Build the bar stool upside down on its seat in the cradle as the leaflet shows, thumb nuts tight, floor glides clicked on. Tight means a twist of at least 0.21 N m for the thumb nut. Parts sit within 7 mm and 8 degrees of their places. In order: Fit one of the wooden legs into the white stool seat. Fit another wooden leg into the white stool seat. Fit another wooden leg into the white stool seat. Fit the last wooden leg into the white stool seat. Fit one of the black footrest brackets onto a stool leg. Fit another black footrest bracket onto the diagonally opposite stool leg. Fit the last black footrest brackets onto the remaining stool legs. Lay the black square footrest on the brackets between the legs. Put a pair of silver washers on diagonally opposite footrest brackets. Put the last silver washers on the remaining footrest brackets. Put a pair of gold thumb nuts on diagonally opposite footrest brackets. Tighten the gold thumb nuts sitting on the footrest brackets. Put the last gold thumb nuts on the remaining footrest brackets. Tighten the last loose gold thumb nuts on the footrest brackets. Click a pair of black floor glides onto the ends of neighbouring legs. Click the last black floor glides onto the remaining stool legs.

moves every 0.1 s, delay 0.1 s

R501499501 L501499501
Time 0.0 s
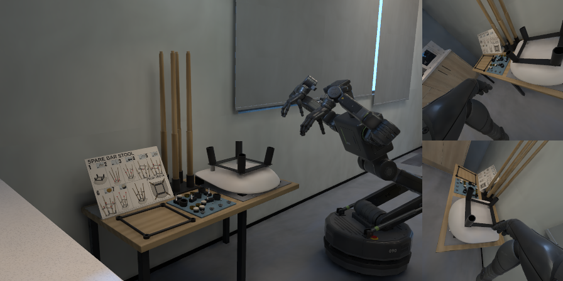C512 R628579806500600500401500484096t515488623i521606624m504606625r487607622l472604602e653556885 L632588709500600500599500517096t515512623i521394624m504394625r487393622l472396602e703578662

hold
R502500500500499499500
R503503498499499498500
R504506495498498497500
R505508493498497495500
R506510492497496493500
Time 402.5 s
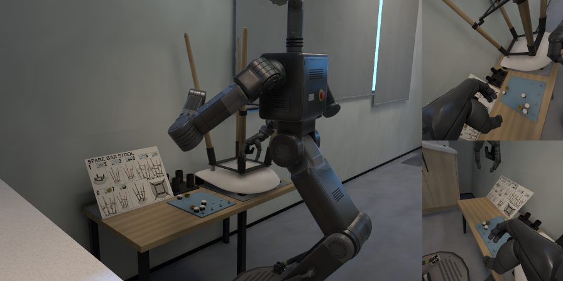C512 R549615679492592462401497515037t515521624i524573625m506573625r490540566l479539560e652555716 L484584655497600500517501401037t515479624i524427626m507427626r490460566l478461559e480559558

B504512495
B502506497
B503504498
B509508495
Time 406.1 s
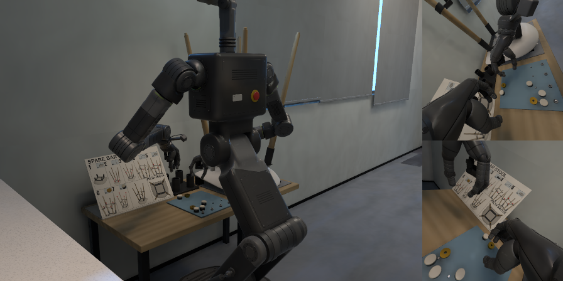C512 R483643701485598487408492538037t515521624i524573625m506573625r490540566l479539560e589575692 L457627675500600499472499404037t515479624i524427626m507427626r490460566l478461559e422575579

R476518523507504494500 L531542499500508500500
R475517523507504493500 L531542500500508500500
R476519523506504492500 L530543499500508500500
R479522520504503493500 L528543499501507499500
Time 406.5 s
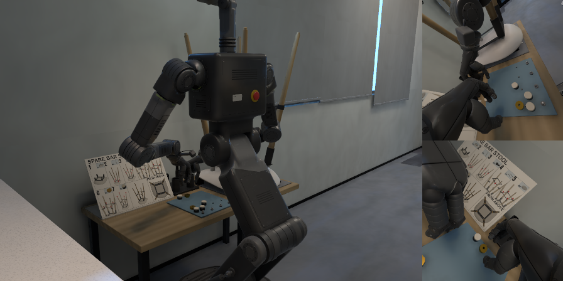C512 R474651711494600496410496543037t515521624i524573625m506573625r490540566l479539560e575581691 L470645674499600499461499408037t515479624i524427626m507427626r490460566l478461559e430581581

R486522514503502496500 L521539499501505499500
R492519508502501498500 L513533499500503500500
R497512502501501499500 L506519500500502500500
L502506500
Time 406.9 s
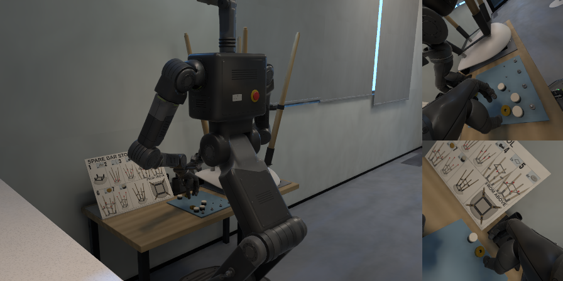C512 R469660717500600499411500545037t515521624i524573625m506573625r490540566l479539560e563584690 L478660674500600499455499411037t515479624i524427626m507427626r490460566l478461559e438585586

hold
R500499500
hold
R500505500 L499505500
R500514499 L499514499
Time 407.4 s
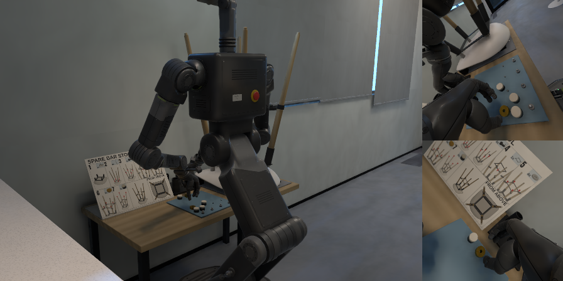C512 R469661716500600499411500545037t515521624i524573625m506573625r490540566l479539560e562584689 L478660674500600500455500411037t515479624i524427626m507427626r490460566l478461559e438585586

R499521499 L500522499
R499524499 L500524499
R500522499 L500522499
R500518499 L500517500
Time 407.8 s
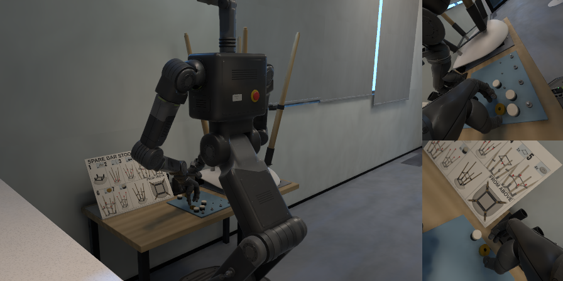C512 R469668716500600499411500545037t515521624i524573625m506573625r490540566l479539560e558585688 L478668674500600500455500411037t515479624i524427626m507427626r490460566l478461559e441585589

R500510500501500500500 L499511500
R499504500
hold
hold
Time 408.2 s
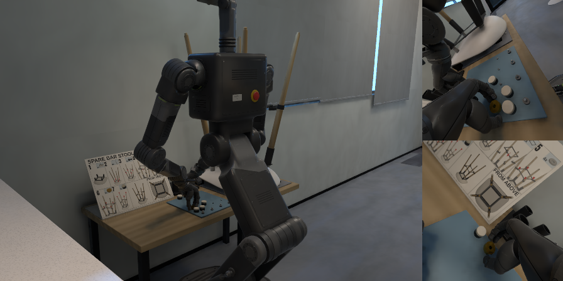C512 R469674716500600500411500545037t515521624i524573625m506573625r490540566l479539560e555586686 L478674674500600500455500411037t515479624i524427626m507427626r490460566l478461559e442586591

Rt500505500i500495500m500495500 Lt500495500i500506500m500506500
hold
Rt500505500i500495500m500495500 Lt500495500i500506500m500506500
Rt500505500i500495500m500495500 Lt500496500i500506500m500506500
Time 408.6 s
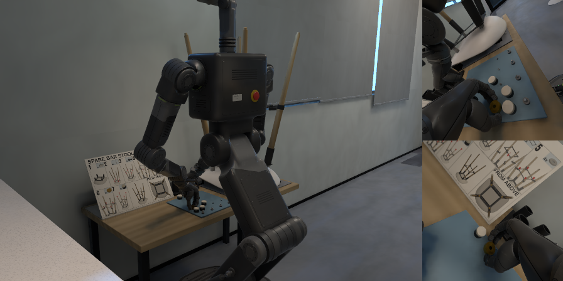C512 R469674716500600500411500545029t515525624i524569625m506568625r490540566l479539560e555586686 L478673674500600500455500411028t515475624i524432626m507433626r490460566l478461559e442586591

Ri500495500m500495500 Lt500496500i500506500m500506500
Rt500499500i500495500m500498500 Lt500499500i500502499m500502499
Rt501505499i499499500m500498499 Lt500492498i499504498m500503498r500500499
Rt501512497i499497499m500496498r500500498l500500498 Lt501485496i499506498m499506497r500500497l500500497
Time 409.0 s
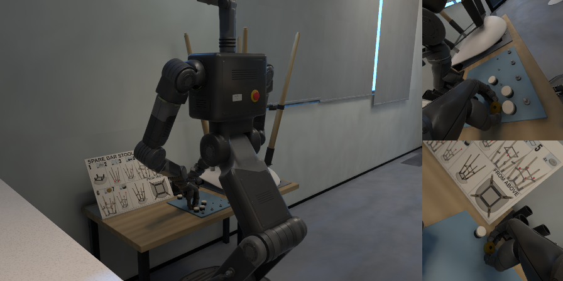C512 R469673716500600500411500545025t515525625i524565626m506565626r490540566l479539560e555586686 L478673674500600500455500411024t515474625i524435626m507436626r490460566l478461559e442586591

Rt502519495i499494498m500493497r500500497l501500497 L500500500t502482495i499509498m499508497l501500497
Ri499493497r500500497 Lr500500497
Rt501517495i499491497m499491497r500500497l501500497 Lt502483495i498510497m500508497r500500497l501499498
Rr500500497 Ll501499498
